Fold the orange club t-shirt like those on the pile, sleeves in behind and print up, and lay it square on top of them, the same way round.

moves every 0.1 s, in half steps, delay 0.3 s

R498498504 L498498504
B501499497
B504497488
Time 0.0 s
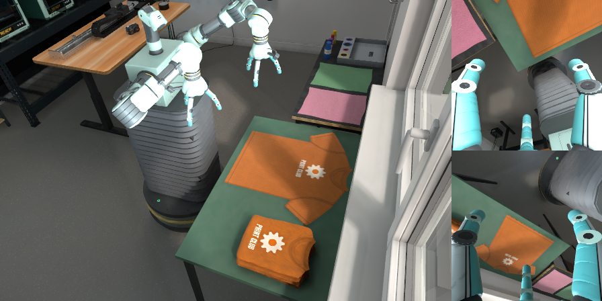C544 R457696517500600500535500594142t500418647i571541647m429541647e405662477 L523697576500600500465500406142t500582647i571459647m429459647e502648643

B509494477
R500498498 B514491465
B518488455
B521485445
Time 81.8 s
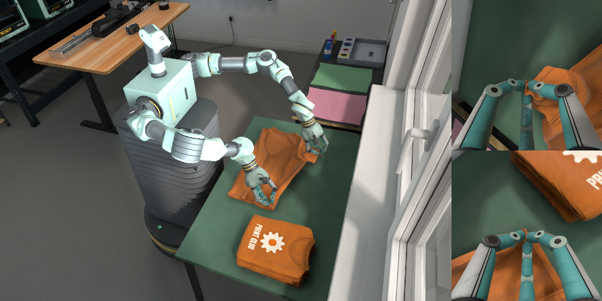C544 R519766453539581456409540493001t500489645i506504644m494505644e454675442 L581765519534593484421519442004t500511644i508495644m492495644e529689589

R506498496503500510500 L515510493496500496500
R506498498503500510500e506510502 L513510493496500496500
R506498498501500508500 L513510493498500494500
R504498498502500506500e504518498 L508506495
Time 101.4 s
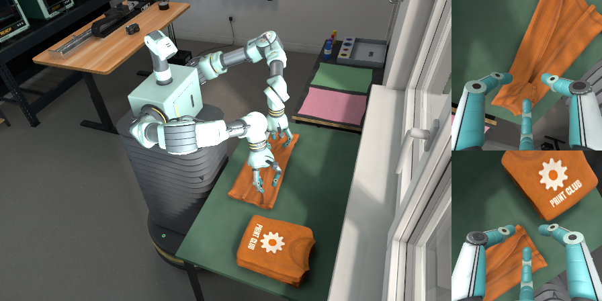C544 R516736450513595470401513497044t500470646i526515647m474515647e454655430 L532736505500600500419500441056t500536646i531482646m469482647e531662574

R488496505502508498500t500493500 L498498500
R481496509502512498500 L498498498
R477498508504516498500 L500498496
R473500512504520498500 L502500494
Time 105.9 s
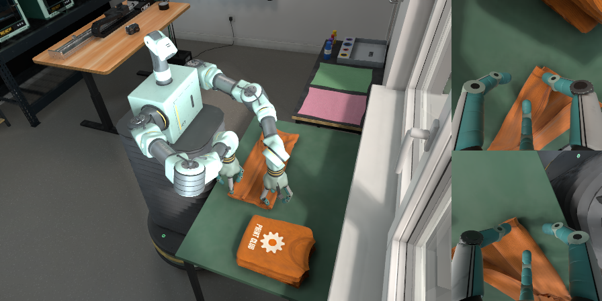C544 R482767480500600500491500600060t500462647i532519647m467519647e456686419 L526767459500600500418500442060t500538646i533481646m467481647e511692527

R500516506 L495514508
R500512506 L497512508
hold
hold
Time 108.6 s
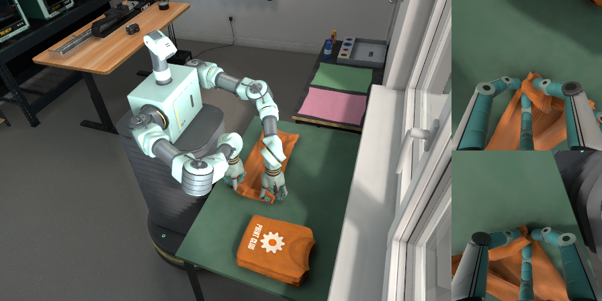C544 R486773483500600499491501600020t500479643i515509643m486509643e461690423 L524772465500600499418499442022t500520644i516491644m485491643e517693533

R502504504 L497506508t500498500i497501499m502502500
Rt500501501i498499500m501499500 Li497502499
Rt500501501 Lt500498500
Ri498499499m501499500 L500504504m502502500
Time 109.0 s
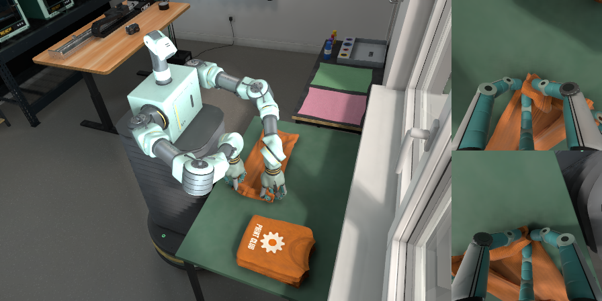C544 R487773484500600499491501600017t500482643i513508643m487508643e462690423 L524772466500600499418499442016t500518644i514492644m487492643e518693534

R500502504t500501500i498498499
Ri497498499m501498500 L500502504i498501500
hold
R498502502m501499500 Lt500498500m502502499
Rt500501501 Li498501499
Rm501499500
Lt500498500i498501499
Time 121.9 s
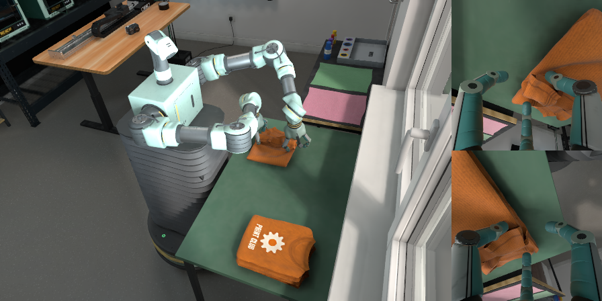C544 R514764552511596525487476596071t500457646i538522647m462522646e492695469 L557764533511596525421524444070t500543647i537479647m463479647e536675579

R494494500506500496500 L498494498
hold
hold
hold
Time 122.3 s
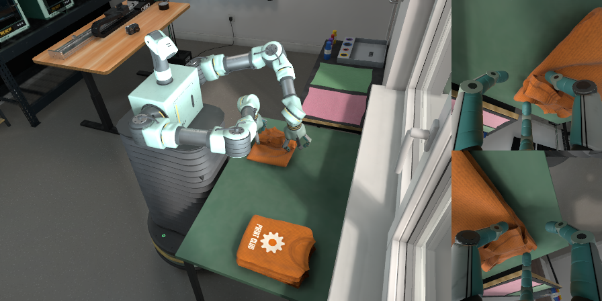C544 R514763552513595530487472595071t500457646i538522647m462522646e492697467 L557763533513594530422529445070t500543647i537479647m463479647e535674576

hold
R498500502 L498500502
R500504504 L500502504
R502506506 L501506508
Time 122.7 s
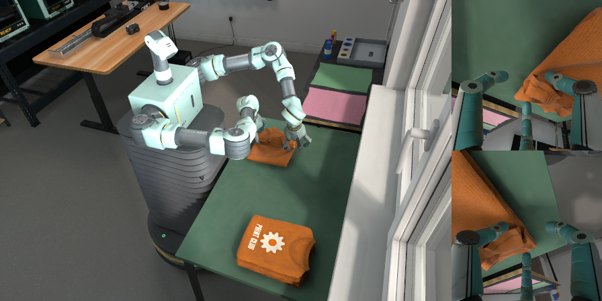C544 R514763552514594531486471595071t500457646i538522647m462522646e491697466 L558763533513594531422530445070t500543647i537479647m463479647e535674575

R503506510 L503506510
R505504514 L505504514
R505502520 L505502518
R506498523 L506496523
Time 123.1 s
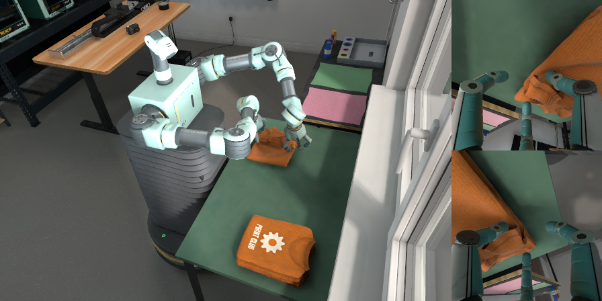C544 R514764553514594531486471595071t500457646i538522647m462522646e492698467 L558764534513594531422529445070t500543647i537479647m463479647e535674575

R506494525 L508492525
R508490525 L508490525
R508488523 L508490525
R508488523 L506488523
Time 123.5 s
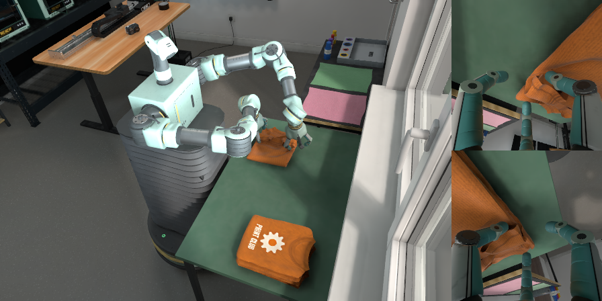C544 R516764557514594531486471595071t500457646i538522647m462522646e493698470 L559764537513594531422529445070t500543647i537479647m463479647e536675578

R507488521 L508486523
R506488523 L507488521
R506490523 L506490523e505508520
R509492521 L506492523e506514525
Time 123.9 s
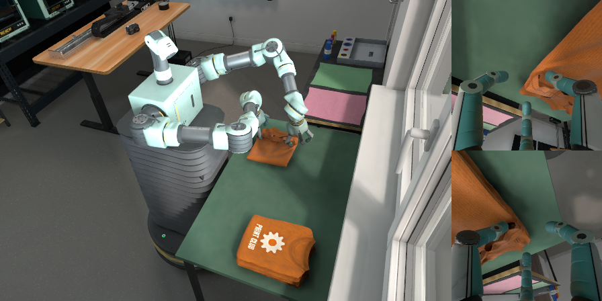C544 R518763561514594531486471595071t500457646i538522647m462522646e494698476 L562763542513594531422529445070t500543647i537479647m463479647e536673583

R508494523 L508494523e506516525
R508494523 L508494523
R506496523 L508496523
R506498523 L506496523
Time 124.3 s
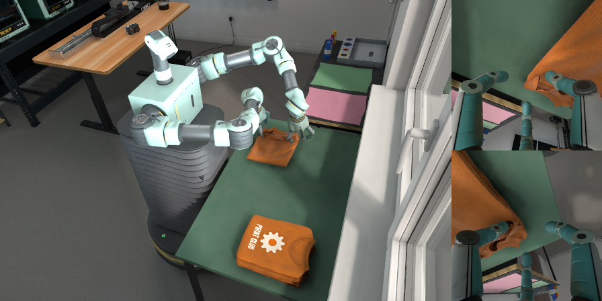C544 R519762565514594531486471595071t500457646i538522647m462522646e495697479 L563762546513594531422529445070t500543647i537479647m463479647e536673586

R508498523 L506498523
R508498523 L508496523
R508496523 L508496523
R507496521 L509494521
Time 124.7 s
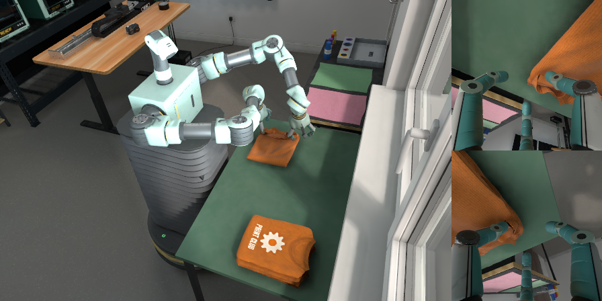C544 R521762569514594531486471595071t500457646i538522647m462522646e495697483 L565762550513594531422529445070t500543647i537479647m463479647e537674590

R505494518 L505494518
R503494512 L503494514
R501494508 L501496510
R500496504
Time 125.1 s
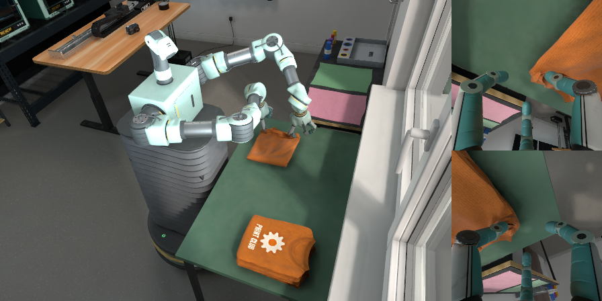C544 R523761574514594531486471595071t500457646i538522647m462522646e496698489 L567761554513594531422529445070t500543647i537479647m463479647e537674595

hold
R498498500
hold
hold
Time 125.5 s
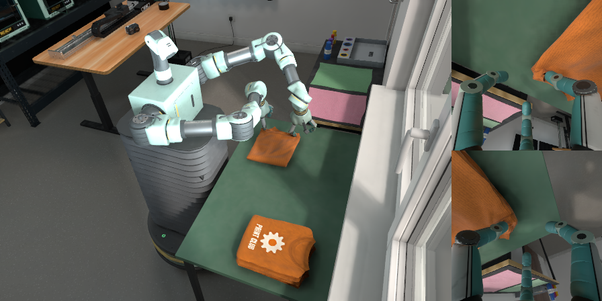C544 R524761575514594531486471595071t500457646i538522647m462522646e496697490 L568761556513594531422529445070t500543647i537479647m463479647e537673596

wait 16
R496490496t500503500i497498500m503499500 L496490498t500496500i497502500m503502500
R494482494498500502500t500505500i496497500m504498500 L496482494498500500500t500495500i495503500m505503500
R493474489i496497500m504498500 L495472490496500500500t500494500
R491468485496500502500t500505500i495497500m504497500 L491468485494500502500t500498500i499501500m501501500
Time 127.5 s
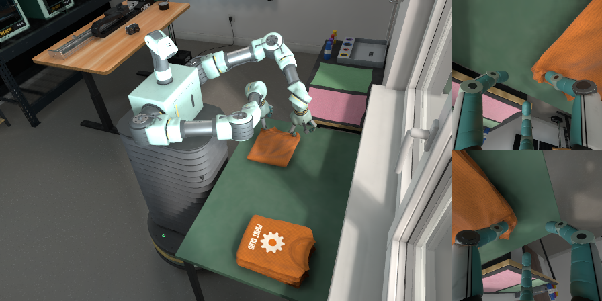C544 R524761575514594531486471595071t500457646i538522647m462522646e496697490 L568761556513594531422529445070t500543647i537479647m463479647e537673596

R488466477492500503500t500501500i499500500m501499500 L488464477492500503500t500494498i493504498m507504498
R486464469490500503500t500506499i492496498m507496498 L484464469492500505500t500498500i498501500m502501500
R481470457488500505500t500502500i498499500m502499500 L479470458490500505500t500495499i494503499m506503499
R476478446488500505500t500505499i494496499m506497499 L474478448488500505500t500501501i501499501m499499501
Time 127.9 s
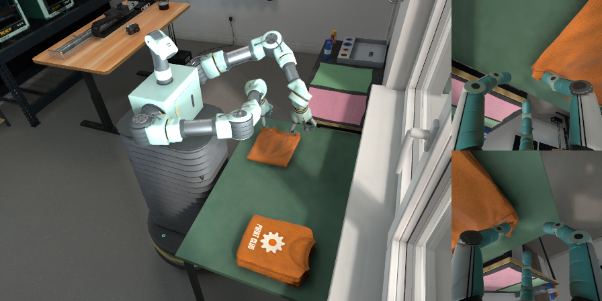C544 R523758573513595530487472595061t500462646i533519647m466520647e496695489 L567758554513595529422528445060t500537647i533481647m467481647e536671596

R472488438485500507500t500499501i502501501m499501501 L470488440486500505500
R469496432485500507500 L469496436486500505500
R467502427485498507500m498501501 L465502431485498507500t500501500
R467506425486498505500t500499500 L463506429485498507500
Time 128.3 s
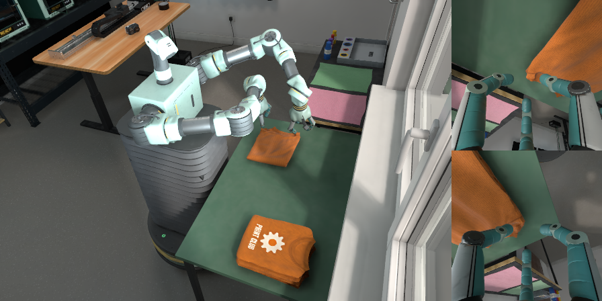C544 R520753566510597523487478597052t500466646i529517646m470517646e495688486 L564753547510597523421522443051t500533646i529483646m471483646e535669595

R467508425488500505500 L463506427488500505500
R465508425490500505500 L463508427490500503500
R467508427490500505500 L465508429490500503500
R469510430490500505500 L465510433490500505500
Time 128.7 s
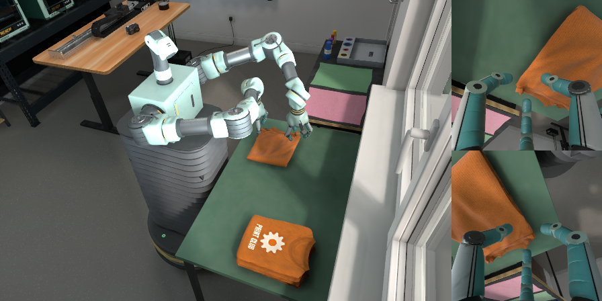C544 R514753552506599513487487598055t500465647i531517647m469518647e493684476 L557753533506599514421513441055t500535647i531482647m469482647e536672589

R471514436490500503500 L468514438490500505500
R472520442490500503500 L472520444490500503500
R477526450490500503500 L475526452490500503500
R483530459492500503500 L481530461492500503500
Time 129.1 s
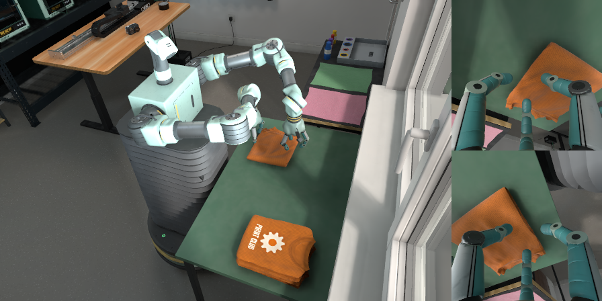C544 R508755539503600507488493599055t500464647i531517647m469518647e490683467 L551755520503600508420507440055t500535647i531482647m469482647e537676581

R486532471494500504500 L486532473494500502500
R489532479 L491530479496500502500
R493526487498500502500 L493526487
R495520492 L495518492498500500500
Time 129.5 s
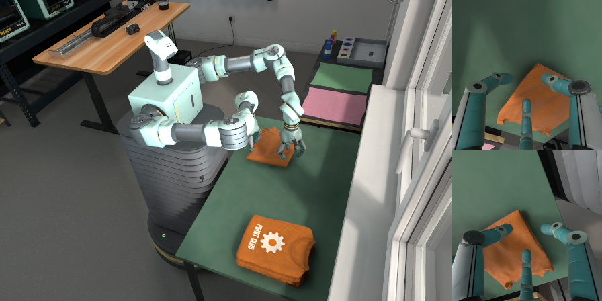C544 R505760531501600502488498599055t500464647i531517647m469518647e489684463 L548760513501600503420502440055t500535647i531482647m469482647e537680578

R496510496 L494510496
R496504498
hold
hold
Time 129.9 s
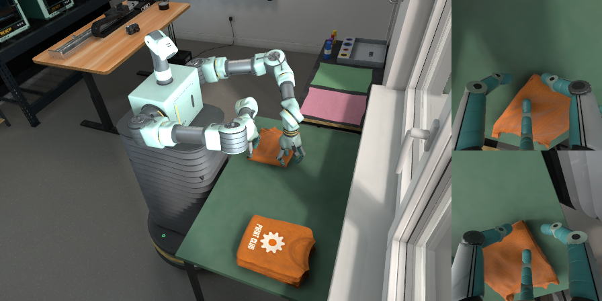C544 R504765528500600500488500599055t500464647i531517647m469518647e489687462 L547765509500600501420500440055t500535647i531482647m469482647e537684575

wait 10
R498500500t500497500i503502500m497502500 L498500502t500504500i503498500m497498500
R498502500 L498502500
R496506500 L500508500
R496510502502500498500t500499500 L500510500502500498500
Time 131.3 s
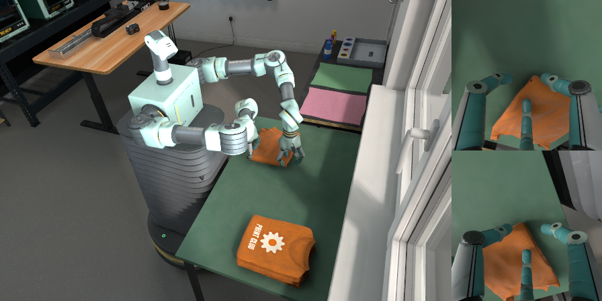C544 R504766527500600500488500599055t500464647i531518647m469518647e489687462 L546766509500600500420500440055t500536647i531482647m469482647e537684575

R496512502 L500512500504500498500
R496512502504500498500 L498510498
R496512500504500498500 L498512498504500498500
R496512500504500498500e498510494 L498512500
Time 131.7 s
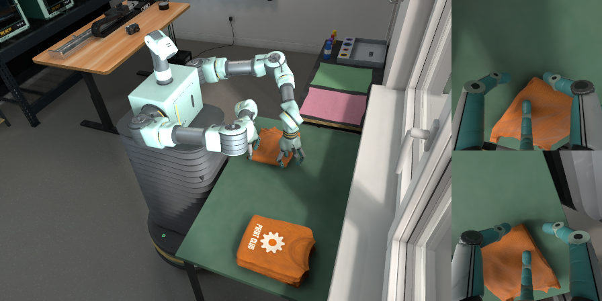C544 R504768528500600501488499599061t500461647i534519647m467520647e489688462 L547767509501600501420501440062t500539647i533480647m467480647e537685575

R496512502 L498512500
R496510502502500498500 L500510500502500498500
R496510502 L500510500
R496506500502500498500 L500508500502500498500
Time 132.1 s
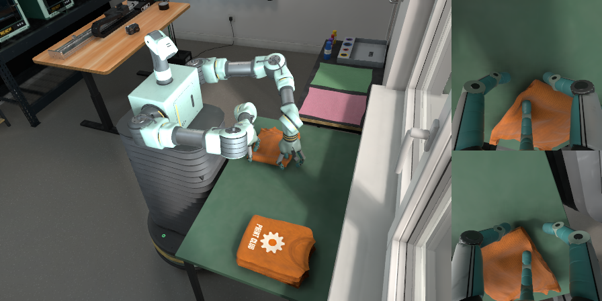C544 R503770528501600503488497599062t500461647i534519647m466520647e489691460 L547770509501600503420503440062t500539647i533480647m466480647e537686573

R496504500502500500500
L498504500
L498504500500500500500
hold
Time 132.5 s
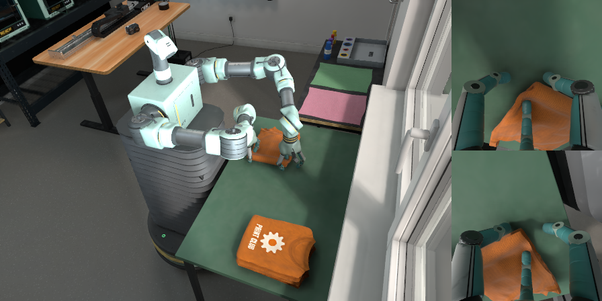C544 R503772528502600505488496599062t500461647i534519647m466519646e489692460 L547771509502600505420505440062t500539647i533480647m466481646e537687571

R498502500
hold
hold
Rm501502501
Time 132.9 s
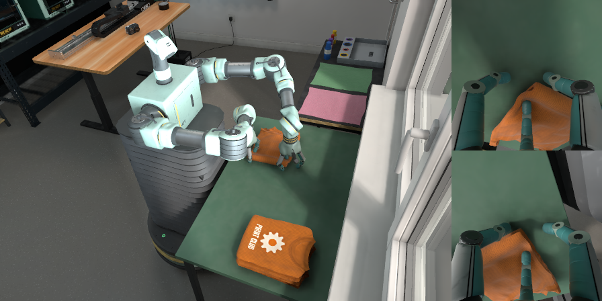C544 R503772528502600505488495599062t500461647i534519647m466519646e489692460 L547771509502600506420505440062t500539647i533480647m466481646e537687571

hold
hold
hold
hold
hold
Rm501503501
hold
hold
hold
Lm501500501
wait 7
R500504502t500502500i498499500m502501500 L498504506t500498500i498501500m502500501
R504504504t500504499i496498499m505498499 L495506510t500497499i496503499m504502500
R506506506t500503500i497498500m503499500 L495506514t500493499i491505498m508504499
R508506507t500503499i496498499m503499500 L495508514t500495500i496502500m504502500
R508506507t500506499i493496498m507497499 L497508512t500500501i499501500m500500501
R508506507t500507499i491495498m507496499 L497508512t500497499i496503499m504503500
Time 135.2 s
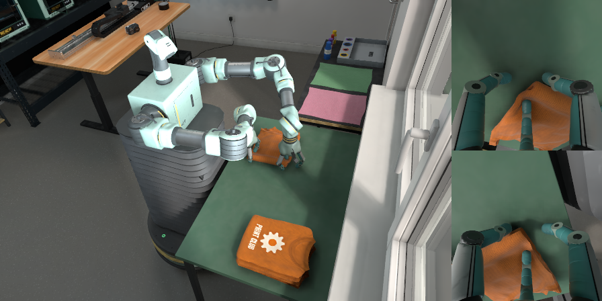C544 R504772528503600505488495599056t500464646i531518646m468518646e489692460 L547771510502600506420505440057t500537646i531482646m469482646e537687571

R506506506t500506499 L497506510t500493498i492505497m507504499
Rt500505499i495497499m505497500 L497506510
R500504502t500504499i496498499m505498500 L496506506i494503499m504503500
R500504502t500504499i496498499m504498500 L496504506t500497500i496502500m504503501
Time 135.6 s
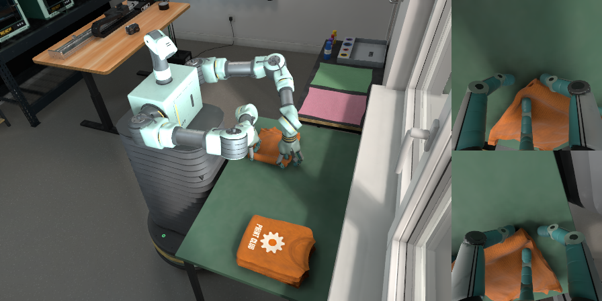C544 R506772530503600505488495599040t500471645i523513645m476514644e490693462 L547772512502600506420505440042t500531645i524486645m476486644e537687574

R500504502 L496504504t500497500m503502501
R500502502t500503500i497498500m503499501 L498504506t500496500i498501500m503502501
R500502502t500503500m503499501 Lt500496499i497502499m503503500
R502502502 L498504506t500496499
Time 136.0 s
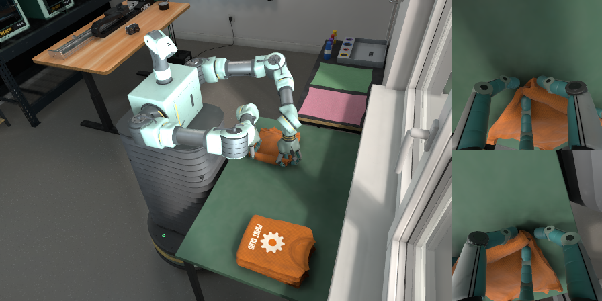C544 R506772530503600505487495599031t500475644i519511644m479512643e490693462 L546772513502600506420505440032t500527645i519489644m480488643e537687574

Rt500503500i498499500m503499501 L498504506i497502500m502502501
R500504502t500503500 L498504506t500497500m502502501
Rt500503499i498499499m502498500 Lt500497500m502502501
R498504500t500504499i497498499m503498500 Lt500497500i498501500m502502501
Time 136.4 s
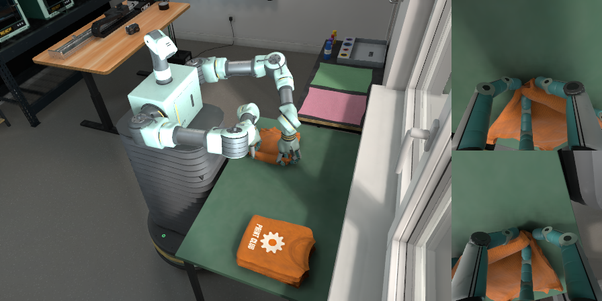C544 R507772531502600505488495599026t500477645i517510644m482510643e490693463 L546772514502600505420505440026t500524645i516491643m483489643e538687575

Lt500497500
Lt500497499i498501499m502502500
R498502500 L498504502t500497499i498501499m502502500
Rt500503500m502499501 Lt500497499
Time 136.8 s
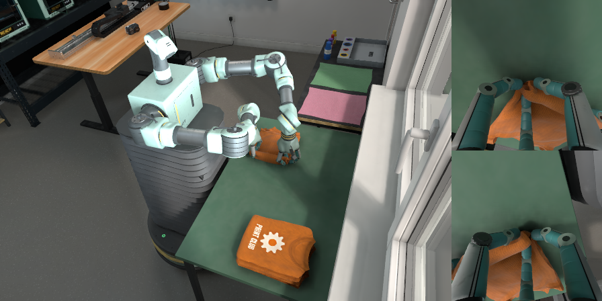C544 R507772531502600505488495599020t500480644i514508643m485509643e490693463 L546772514502600505420505440021t500521645i514492644m485490643e538687576

Li498501500
Ri499499500 Lm502502501
R496502500t500503499i498499500m502498500
L498502500t500497500
R496500500t500503499i498499500 Lm502502500
Rm502498500 L498502500i498501500
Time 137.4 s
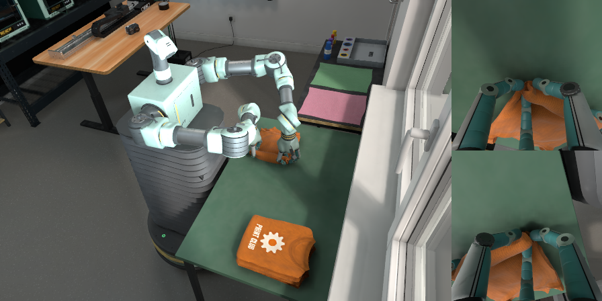C544 R508772531502600505488495599016t500482645i513507643m487508643e490693463 L546772515502600505420505440017t500520645i512493643m486491643e538687576

Lt500496499m503503500
Rt500502500i499499500 Li498501499
Rm503498500 Li498501499m503503500
Rt500503500i499499500 Lt500496499m503503499
Rt500503499i498499500m503498499
Rt500504499m503498499 Li498501499m503503499
Rm504498499
Ri498499499
Rt500504499m504497499
Ri498499499 Lm503503500
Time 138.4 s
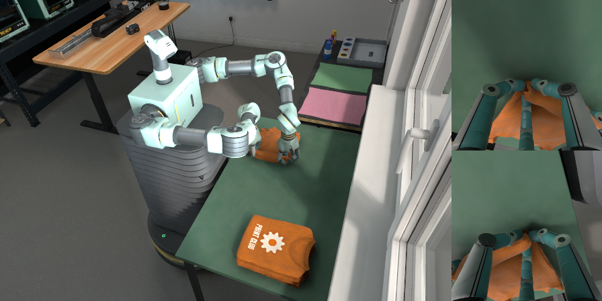C544 R508772531502600505488495599011t500485645i510505643m488507644e490693463 L546772515502600505420505440013t500517645i510494643m488492643e538686577

hold
Rm504497499
Ri498499500 Lt500496499i498501500m503503499
hold
Rt500504498m505497498
Ri498499499 Li497502499m504503499
Lt500495498
hold
hold
Rt500504499
hold
hold
Ri498499499
hold
hold
Rt500504498
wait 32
Rt500506498i496498498m507495497 Lt500493497i495503497m506505497
Rt500512494i489494493m514491492 L498502500t500487494i488507493m513509493
R496496500t500516491i484491488m519488487 L498498500t500483491i484510488m518512488
R496490500i484491489m519488487 L498492500i484509489m518511489
R496480502t500515492 L498482502t500485492
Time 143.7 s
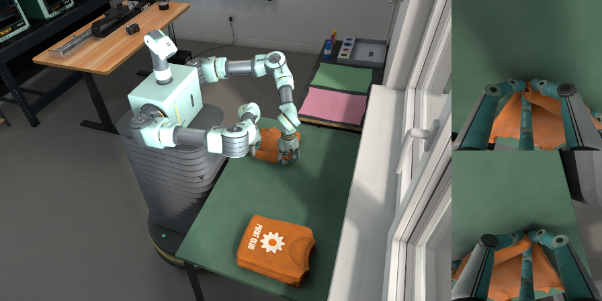C544 R508772531502600505488495599006t500487645i507504643m489507644e490693463 L546772515502600505420505440009t500516645i508495643m489493643e538686577

R498472502 L498472502
R498462504 L498462504
R498456504 L500454504t500485492i483508489
R500454504 L500452504
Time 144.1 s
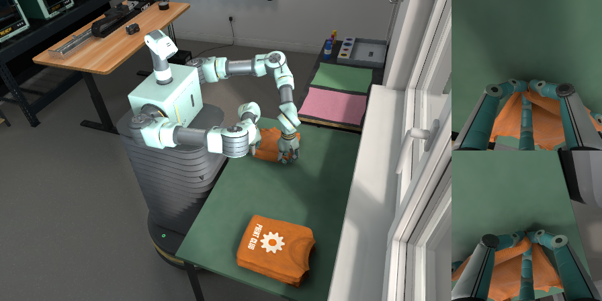C544 R508771531502600505488495599004t500489644i506503642m491506644e490692463 L546771515502600505420505440005t500513644i507497643m491495643e538686577

R500452506 L500452506
R502452506 L502452506m517510489
R501452508 L501452508
R501452510 L503452508
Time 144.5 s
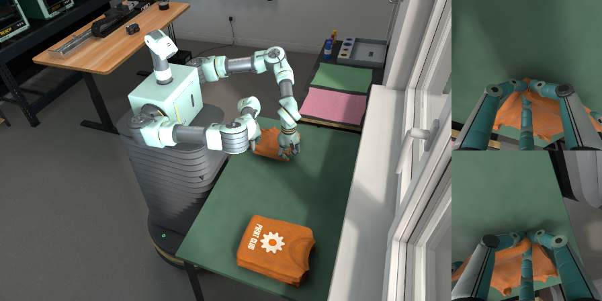C544 R508763532502600505488495599004t500489645i506503643m491506644e490686464 L546763515502600505420505440005t500513645i507497643m491495643e537680579

R501454510 L503454510
R503458510 L503458510
R503464508 L501462508
R502470506 L502470506
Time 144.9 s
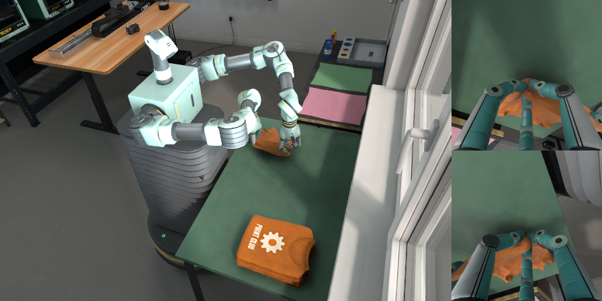C544 R508756533502600505488496599004t500489645i506503643m491506644e489682465 L547756517502600505420505440005t500513645i507497643m491495643e537676581

R500478504 L500478504
R500488502 L500488502
hold
R498496500
